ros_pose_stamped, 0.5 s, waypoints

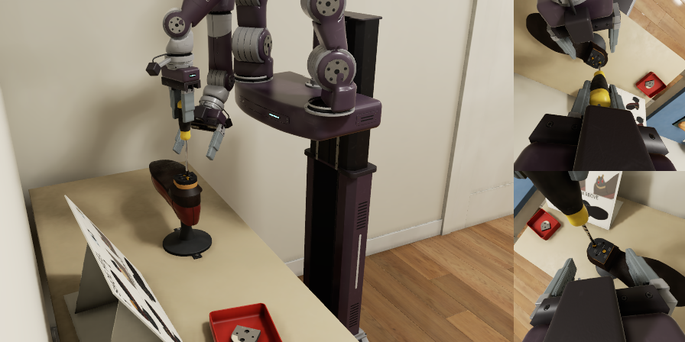R 359 -5 275, 59 37 -72, 52 -85 0, 94. L 401 33 393, 0 1 -100, -21 98 0, 33. Base. Camera 919 1213 795, -48 -78 -40, -85 53 -1
right_pose: {position: {x: 0.3588, y: -0.0048, z: 0.2747}, orientation: {x: -0.891, y: -0.252, z: -0.363, w: 0.104}}
right_gripper: {position: 0.0940}
left_pose: {position: {x: 0.4006, y: 0.0334, z: 0.3933}, orientation: {x: -0.103, y: 0.995, z: 0.002, w: 0.002}}
left_gripper: {position: 0.0326}
base: {forward: 0.0000, left: 0.0000, turn_left: 0.000}

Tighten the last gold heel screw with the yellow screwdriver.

right_pose: {position: {x: 0.3585, y: -0.0046, z: 0.2747}, orientation: {x: -0.891, y: -0.252, z: -0.363, w: 0.104}}
left_pose: {position: {x: 0.3998, y: 0.0320, z: 0.3935}, orientation: {x: -0.639, y: 0.769, z: 0.002, w: 0.002}}
left_gripper: {position: 0.0000}
base: {forward: 0.0000, left: 0.0001, turn_left: 0.000}
